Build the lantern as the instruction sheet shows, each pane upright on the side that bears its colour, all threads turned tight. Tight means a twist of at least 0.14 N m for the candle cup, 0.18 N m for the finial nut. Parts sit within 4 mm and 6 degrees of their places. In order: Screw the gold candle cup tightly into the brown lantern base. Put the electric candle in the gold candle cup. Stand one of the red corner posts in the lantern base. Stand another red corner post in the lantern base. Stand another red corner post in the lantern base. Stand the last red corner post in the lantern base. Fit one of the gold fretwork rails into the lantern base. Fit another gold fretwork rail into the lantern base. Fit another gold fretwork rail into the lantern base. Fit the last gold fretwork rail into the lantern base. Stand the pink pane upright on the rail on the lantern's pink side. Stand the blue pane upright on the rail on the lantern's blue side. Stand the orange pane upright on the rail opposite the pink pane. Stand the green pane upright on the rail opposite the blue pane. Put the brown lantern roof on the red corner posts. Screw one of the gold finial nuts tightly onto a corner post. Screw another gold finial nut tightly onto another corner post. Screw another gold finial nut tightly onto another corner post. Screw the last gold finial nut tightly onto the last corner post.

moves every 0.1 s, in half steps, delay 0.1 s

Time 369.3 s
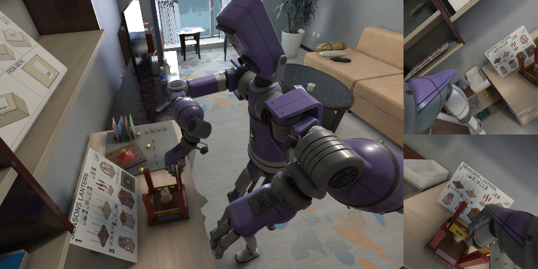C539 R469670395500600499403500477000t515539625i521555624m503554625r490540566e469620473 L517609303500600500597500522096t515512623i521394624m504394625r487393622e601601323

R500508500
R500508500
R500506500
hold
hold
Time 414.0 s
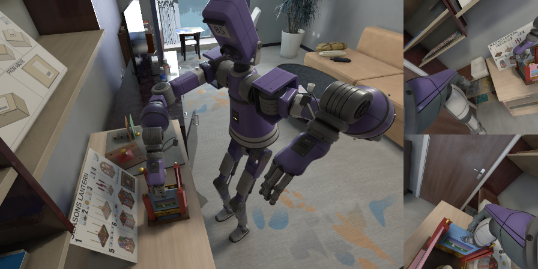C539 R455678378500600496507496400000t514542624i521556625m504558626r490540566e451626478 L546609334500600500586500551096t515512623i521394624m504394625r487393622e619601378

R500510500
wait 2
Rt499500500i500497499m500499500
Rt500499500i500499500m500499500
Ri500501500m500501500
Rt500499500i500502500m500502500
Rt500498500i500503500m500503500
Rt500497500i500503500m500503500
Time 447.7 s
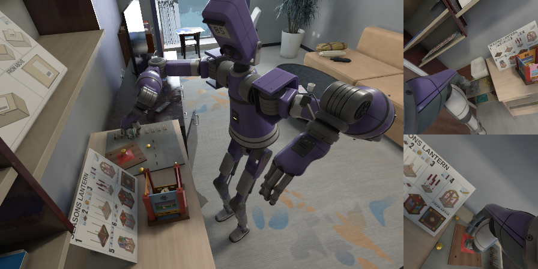C539 R410664455499600508403501476014t514532624i523561625m506561625r490540566e440613533 L546609334500600500586500551096t515512623i521394624m504394625r487393622e619601378

R460510601e528502597
R460514601498500499500e533504590
R459508600496500500500e538502589
R459510600496498500500e542500581
R461512599
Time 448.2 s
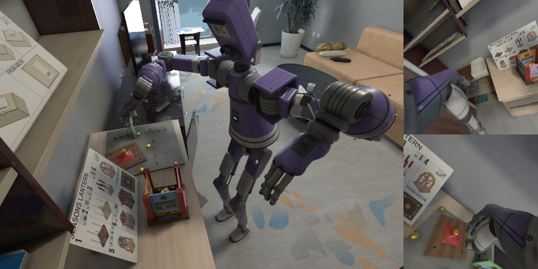C539 R400667481499600505403501475014t514532624i523561625m506561625r490540566e449614557 L546609334500600500586500551096t515512623i521394624m504394625r487393622e619601378

R458508602497500501500
R460512601496500498500
R460510601496500498500
R461514599496500500500
R460522597
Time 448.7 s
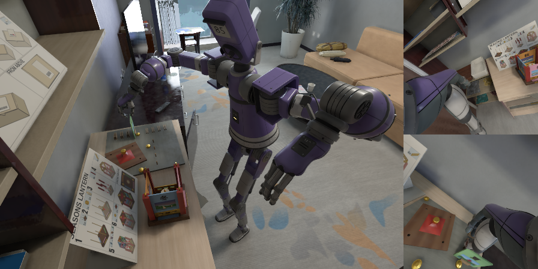C539 R389670508500600502403500474014t514532624i523561625m506561625r490540566e460614572 L546609334500600500586500551096t515512623i521394624m504394625r487393622e619601378

R462534593498498499500
R467550580498498499500
R477562560
R487556534
R496540513
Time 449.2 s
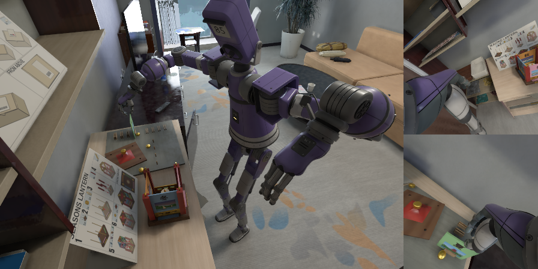C539 R382682526500600500404501473014t514532624i523561625m506561625r490540566e464615576 L545609334500600500586500551096t515512623i521394624m504394625r487393622e619601378

R499520502
hold
hold
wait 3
R499500497498500499500
hold
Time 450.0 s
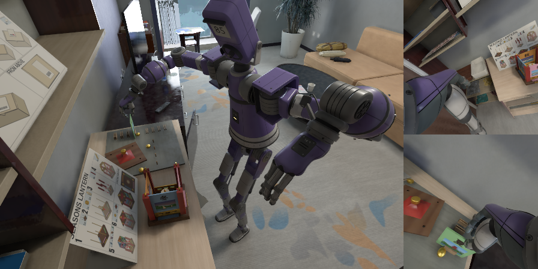C539 R382685527500600500404500473014t514532624i523561625m506561625r490540566e464616575 L546609334500600500586500551096t515512623i521394624m504394625r487393622e619601378

R501498498
hold
hold
hold
R500510500
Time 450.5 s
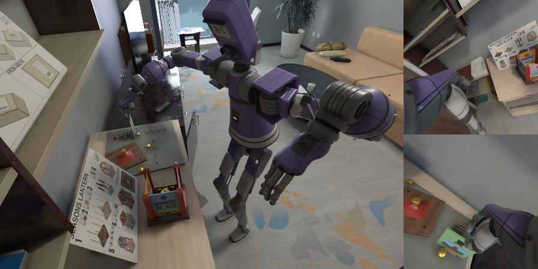C539 R382684526501600500404500473014t514532624i523561625m506561625r490540566e464616575 L546609334500600500586500551096t515512623i521394624m504394625r487393622e619601378

R497520501501500503500
R497528501
R500532500
R502530501
R502520501
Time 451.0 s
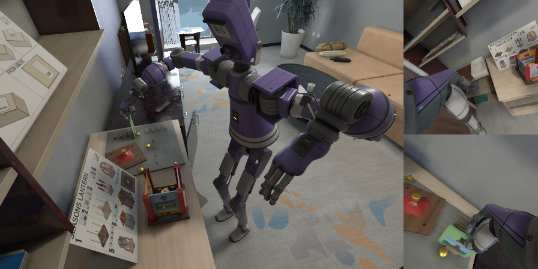C539 R381691526499600500404499473014t514532624i523561625m506561625r490540566e463617574 L546609334500600500586500551096t515512623i521394624m504394625r487393622e619601378

R500510500
R500504500
hold
hold
Rt500502501i499498500m499497500
Rt500503501
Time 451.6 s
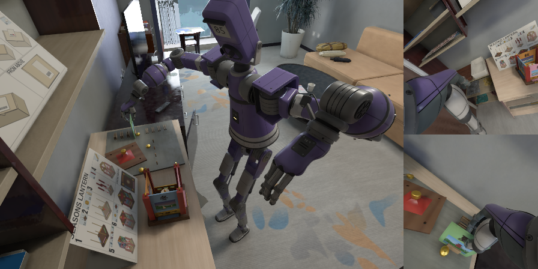C539 R382693526499600500404499473013t514532624i523561625m506561625r490540566e462618574 L546609334500600500586500551096t515512623i521394624m504394625r487393622e619601378

Ri499497500
Rt501506499i499497499m499497500
Rt501507499i499496499
Ri499496499m499497500
hold
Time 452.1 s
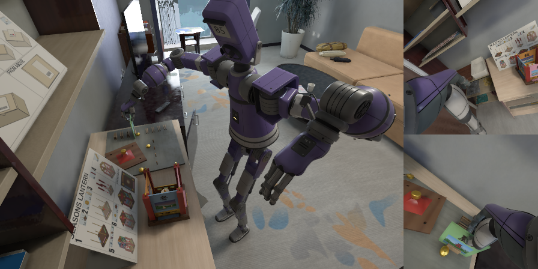C539 R382692526499600500404499473002t515539624i522556625m504557626r490540566e462618574 L546609334500600500586500551096t515512623i521394624m504394625r487393622e619601378

Rt501504499i499496499m500497499
Rt501505498i499496499m500496499
Rt501506498i499495498
Rt500507498i499495498m500496499
Rt500509497
R500498500t501510497i500495498m501496498
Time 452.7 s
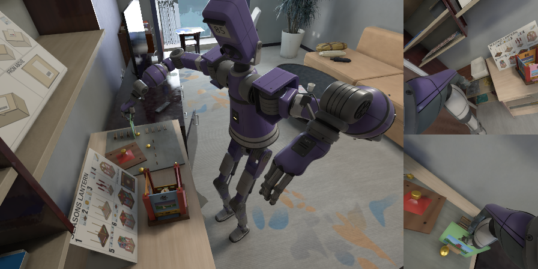C539 R382692526499600500404499473000t515539624i520554624m504554626r490540566e462618574 L546609334500600500586500551096t515512623i521394624m504394625r487393622e619601378

R500492500
R500480500
R500468500
R500458500
R500454500
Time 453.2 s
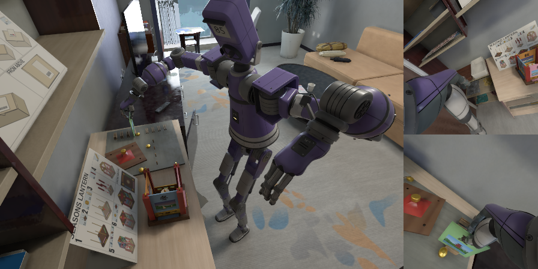C539 R382687526499600500404499473000t515540624i521554624m504554626r490540566e464616575 L546609334500600500586500551096t515512623i521394624m504394625r487393622e619601378

R498454499
R500466500
R500478500
R500490500
R500496500
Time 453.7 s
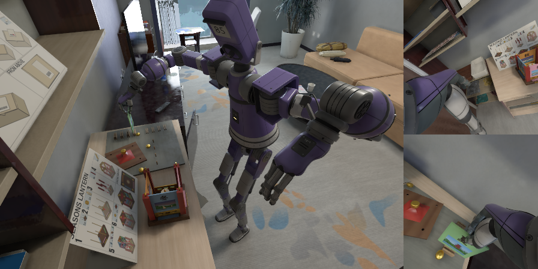C539 R382679526499600500404499473000t515540624i521554624m505554626r490540566e465615576 L546609334500600500586500551096t515512623i521394624m504394625r487393622e619601378

hold
hold
R507494486500494500500
R518488469500488500500
R532476445500480500500
R543468428500474500500
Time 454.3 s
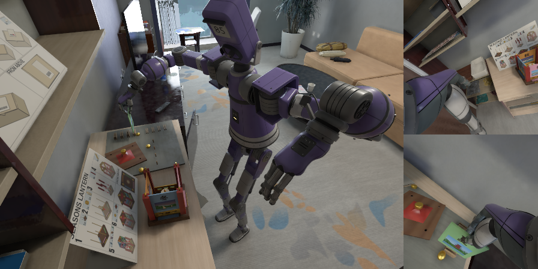C539 R384677522499600500405499468000t515540624i521554624m505554626r490540566e465615576 L546609334500600500586500551096t515512623i521394624m504394625r487393622e619601378

R550462413500468500500
R553460408501466498500e486490488
R554460406501464498500e481486484
R554460406500464500500e478492478
R553462408498466499500e475496474
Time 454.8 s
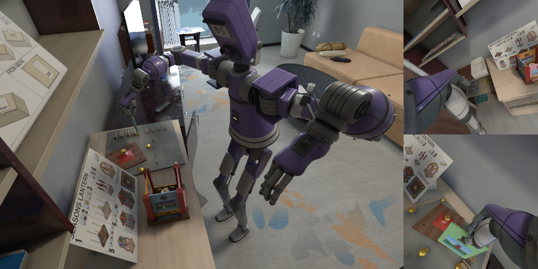C539 R397667499499600501419500441000t515540624i521554624m505554625r490540566e461613573 L545609334500600500586500551096t515512623i521394624m504394625r487393622e619601378

R553462408498466499500
R554462406501466498500
R553458408500466500500
R554460406500464500500
R553460408498466499500
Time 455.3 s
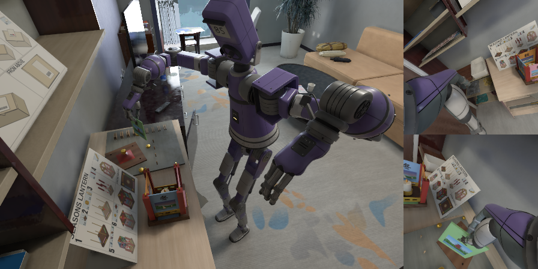C539 R412657475499600500441500419000t515540624i521554624m505554625r490540566e452611562 L546609334500600500586500551096t515512623i521394624m504394625r487393622e619601378

R553460408498466499500e464482442
R553460408500466500500
R554460406500466500500
R553462408500466500500
R553460408498466499500
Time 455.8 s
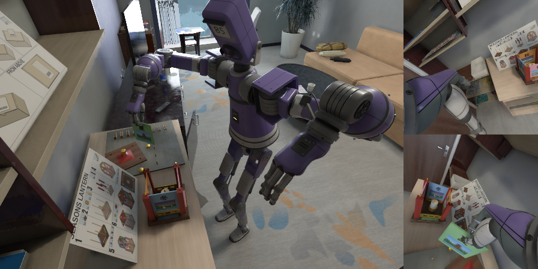C539 R426646450499600500469500405000t515540624i521554624m505554625r490540566e443607544 L546609334500600500586500551096t515512623i521394624m504394625r487393622e619601378

R553460408498466499500e478478415
R556460407500466500500e483476409
R556462407500466500500e488480404
R555472404500464500500e493488402
R553490408500466500500e499496403
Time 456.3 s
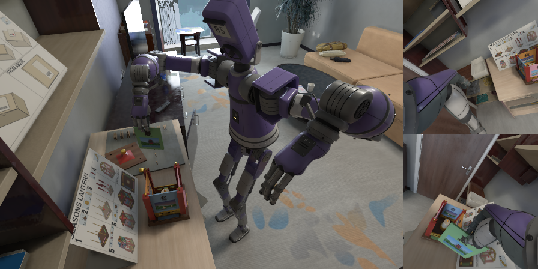C539 R440636426499600500500500400000t515540624i521554624m505554625r490540566e439602520 L546609334500600500586500551096t515512623i521394624m504394625r487393622e619601378

R547518420498470499500e503510419
R535548439498478499500
R519556467498488499500
R506540487497496501500
R500522500
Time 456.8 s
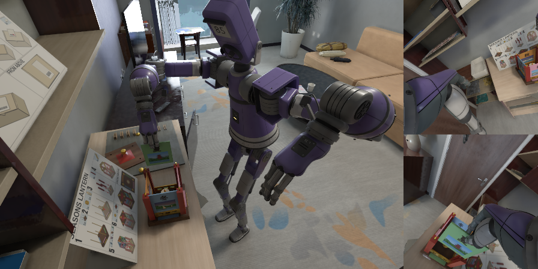C539 R449644410500600500520500402000t515540624i521554624m505554625r490540566e439607506 L545609333500600500586500551096t515512623i521394624m504394625r487393622e619601378

hold
R500500500500500500500
hold
hold
hold
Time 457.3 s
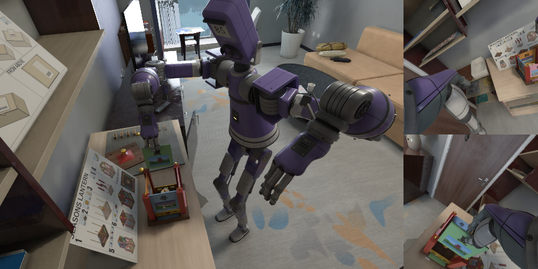C539 R449646410499600499521499402000t515540624i521554624m505554625r490540566e439608506 L546609334500600500586500551096t515512623i521394624m504394625r487393622e619601378

hold
R500502500
R502504501
R503506499
hold
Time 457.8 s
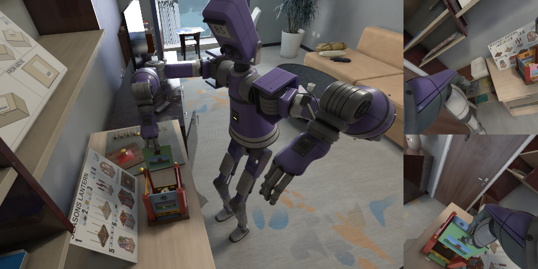C539 R449646410499600499520499402000t515540624i521554624m505554625r490540566e439608507 L546609334500600500586500551096t515512623i521394624m504394625r487393622e619601378

hold
R501500498
hold
hold
hold
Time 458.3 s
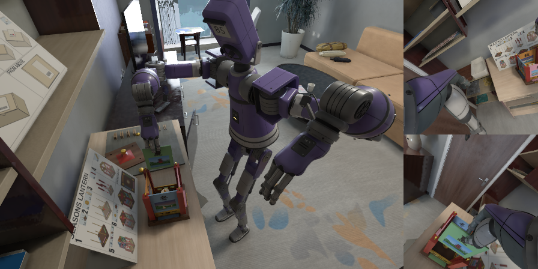C539 R450647409499600499520499402000t515540624i521554624m505554625r490540566e439608506 L546609334500600500586500551096t515512623i521394624m504394625r487393622e619601378

hold
hold
R502500501
hold
R499502502
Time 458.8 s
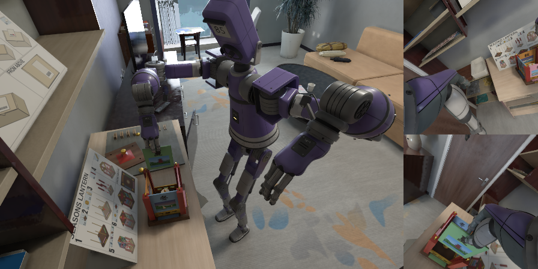C539 R450647409499600499520499402000t515540624i521554624m505554625r490540566e439608506 L546609334500600500586500551096t515512623i521394624m504394625r487393622e619601378

hold
R500500500
hold
hold
R500500500
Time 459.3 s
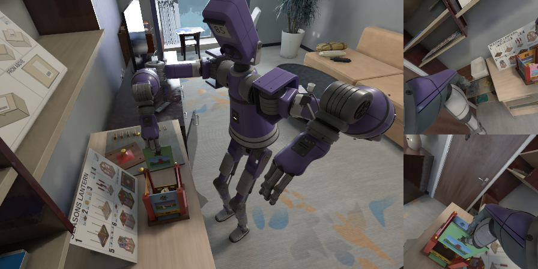C539 R450647409499600499520499402000t515540624i521554624m505554625r490540566e439608506 L546609334500600500586500551096t515512623i521394624m504394625r487393622e619601378

R500502500500502500500
hold
hold
hold
hold
hold
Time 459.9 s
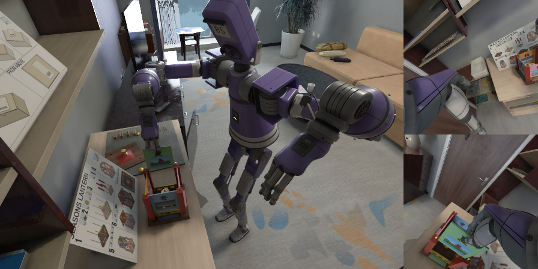C539 R450647409499600499520499402000t515540624i521554624m505554625r490540566e439608506 L546609334500600500586500551096t515512623i521394624m504394625r487393622e619601378

R499500502500498500500
hold
hold
hold
hold
hold
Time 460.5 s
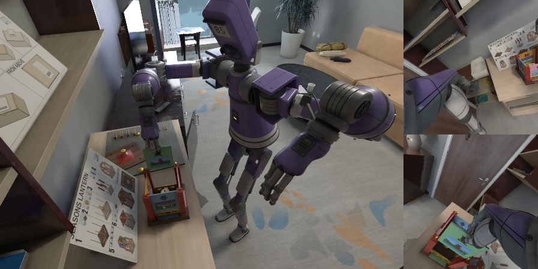C539 R450647410499600499520499402000t515540624i521554624m505554625r490540566e439608507 L546609334500600500586500551096t515512623i521394624m504394625r487393622e619601378

hold
hold
R500502500
R500506500
R500508500
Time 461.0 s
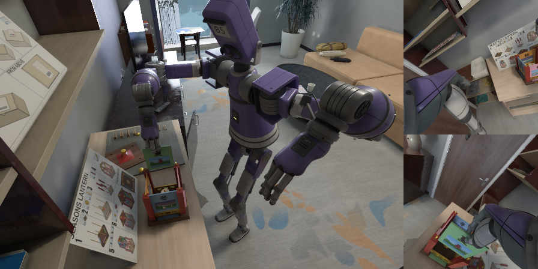C539 R450647410499600499520499402000t515540624i521554624m505554625r490540566e439609507 L546609334500600500586500551096t515512623i521394624m504394625r487393622e619601378

hold
R500502500
hold
hold
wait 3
R500514500
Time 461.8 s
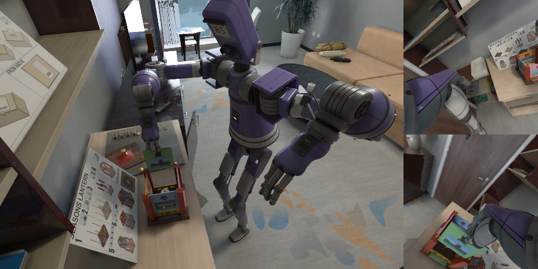C539 R450649410499600499520499402000t515540624i521554624m505554625r490540566e439609507 L546609334500600500586500551096t515512623i521394624m504394625r487393622e619601378

R500530500
R500546500
R499556502e498524504
R499562502e500526504
R499564502e501530503
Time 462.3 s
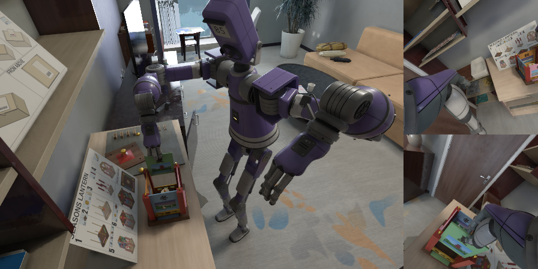C539 R449661410500600499520499402000t515540624i521554624m505554625r490540566e439615507 L545609334500600500586500551096t515512623i521394624m504394625r487393622e619601378

R500562500e502530501
R500562500498500499500e502532501
R500554500e504528502
R500544500
R500534500
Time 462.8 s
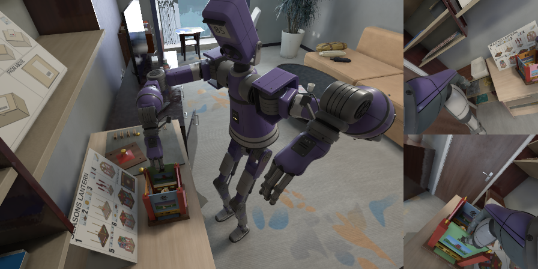C539 R449675410500600498521498402000t515540624i521554624m505554625r490540566e440622508 L546608334500600500586500551096t515512623i521394624m504394625r487393622e619601378

R500524500
hold
hold
R500500500
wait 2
Rt500501500i500498500m499500500
Rt500501500i500500501m500499500
Rt500499500i500501500m500501500
Rt500499500i500502500m500502500
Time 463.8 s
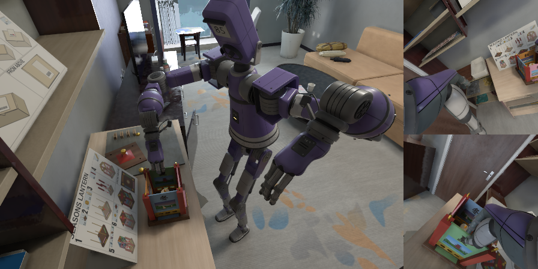C539 R449678410500600498521498402002t515538625i521555625m504555626r490540566e440624507 L546609334500600500586500551096t515512623i521394624m504394625r487393622e619601378

R500500500t500498499i500502499m500503499
R500496500t500497500i500503500m500503500
R500482500t500495500i501505500m501505500
R500468500
R500462500i502502501m501503500
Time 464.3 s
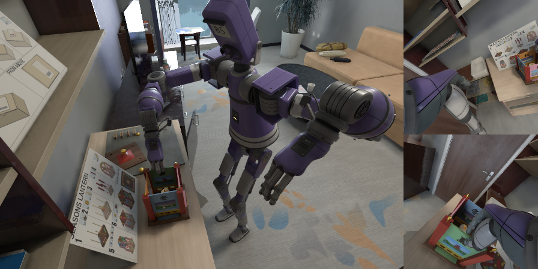C539 R449675410500600498520498402012t515533625i522560625m505560625r490540566e440623508 L546609334500600500586500551096t515512623i521394624m504394625r487393622e619601378

R500464500m501501500
R502480501
R500492500i501500500m501500500
hold
hold
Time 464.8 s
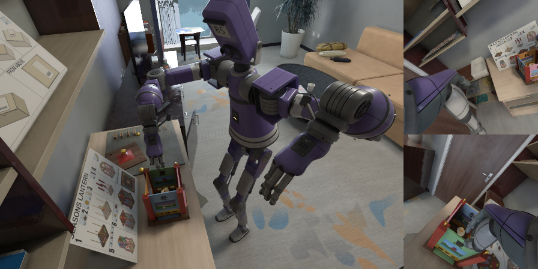C539 R449670410500600498520498402014t515533625i524561626m506561625r490540566e440620508 L546609334500600500586500551096t515512623i521394624m504394625r487393622e619601378

hold
R492490507500504500500t500495500i500505500m500505500
R479480519500510500500t500489500i500510500m500510500
R459478537500520500500t500488500i500512500m500512500
R441484555500528500500t500491500i500509500e495480558
R429490565500536500500
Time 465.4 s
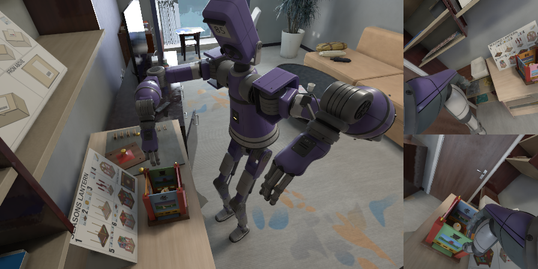C539 R440666419499600498504498400038t515521625i524573626m506573625r490540566e439617516 L546609334500600500586500551096t515512623i521394624m504394625r487393622e619601378

R423494569500538500500
R422500571501538498500
R419500571503538499500
R420500570503540499500
R423500569500538500500e508490551
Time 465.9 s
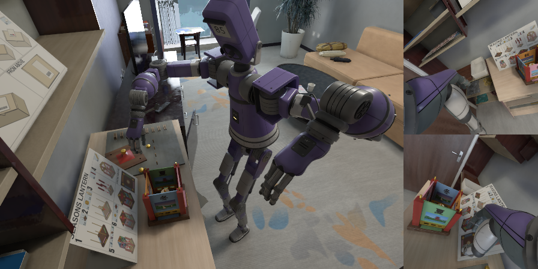C539 R421666435500600499472499404040t515520625i524574626m506574625r490540566e440616533 L546609334500600500586500551096t515512623i521394624m504394625r487393622e619601378

R425500570500538500500
R422500571500538500500
R423498569500538500500
R420502570502538501500
R423508569502538501500
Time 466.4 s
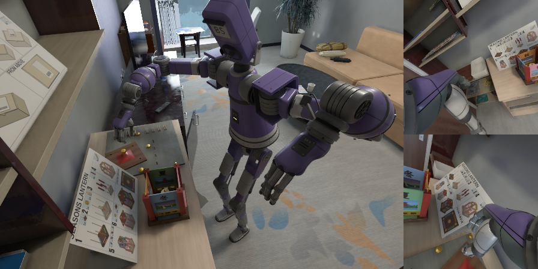C539 R400666454500600499441499419040t515520625i524574626m506574625r490540566e443615543 L546609334500600500586500551096t515512623i521394624m504394625r487393622e619601378

R422518571502540501500e508498520
R427540566501536498500
R435562559500532500500
R452588543500524500500
R468600529500516500500
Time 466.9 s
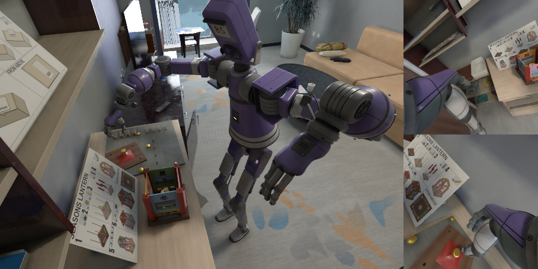C539 R383679470501600500419500441040t515520625i524574626m506574625r490540566e444619546 L546609334500600500586500551096t515512623i521394624m504394625r487393622e619601378

R485602512502508501500
R496596504e498534481
R500574500e499526484
R500546500499500502500e501518489
R501522498e500508496
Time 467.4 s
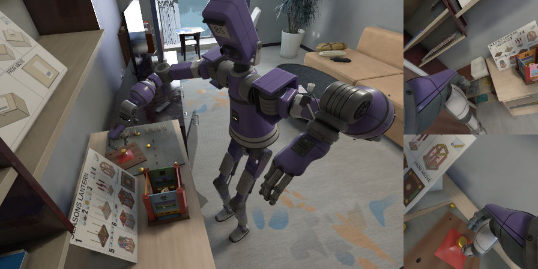C539 R381700472500600500417500444040t515520625i524574626m506574625r490540566e444627542 L546609334500600500586500551096t515512623i521394624m504394625r487393622e619601378

R500508500
hold
hold
hold
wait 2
R502510501
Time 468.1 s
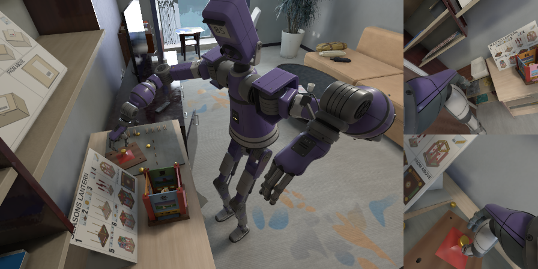C539 R381701472500600500417500444040t515520625i524574626m506574625r490540566e444627542 L546609334500600500586500551096t515512623i521394624m504394625r487393622e619601378

R501518503
R501528503
R500530500
R501528498
R500520500
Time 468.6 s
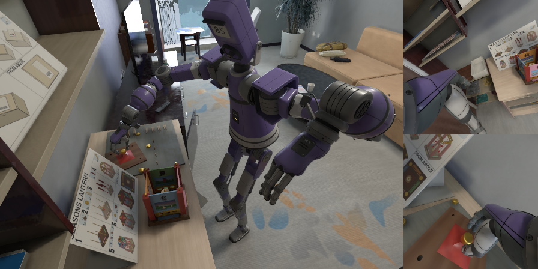C539 R381707472500600500417500444040t515520625i524574626m506574625r490540566e444631540 L546609334500600500586500551096t515512623i521394624m504394625r487393622e619601378

R501512503
hold
R500500500
hold
Rt500505500i500497500m500497500
Rt500507500i500494500m500495500
Rt500507500m500495500
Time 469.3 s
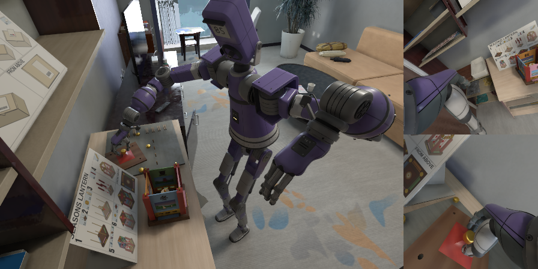C539 R381709472500600500417500444036t515522625i524573626m506573625r490540566e444631540 L546609334500600500586500551096t515512623i521394624m504394625r487393622e619601378

Rt500506500i500494500m500495500
Rt500505500i500494500m500495500
Rt500500499i500494500m500495500
Ri500494500m500494500
Rt501507498i499496499m500497499
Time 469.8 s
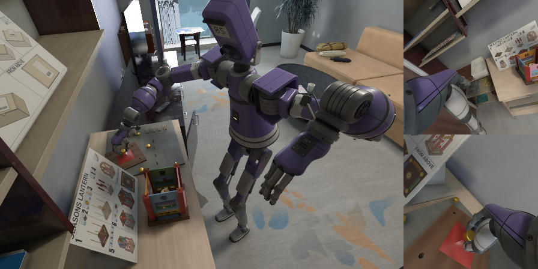C539 R381709472500600500417500444024t515527625i524565626m506565626r490540566e444631540 L546609334500600500586500551096t515512623i521394624m504394625r487393622e619601378

Rt502521494i498492497m500493496r500500498
Rt504534488i498488495m499489494r500500497
Rt504536486i498484494m499486493
Rt504533487r500500497
Rr500500497
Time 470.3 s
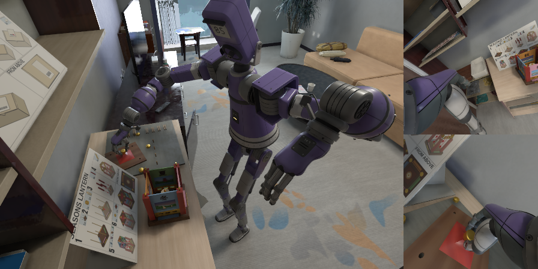C539 R381709472500600500417500444019t515530624i525564625m506564625r490540563e444631540 L546609334500600500586500551096t515512623i521394624m504394625r487393622e619601378

Rt504532486
Rr500500497
hold
hold
Ri496482493r500501498
R500498500
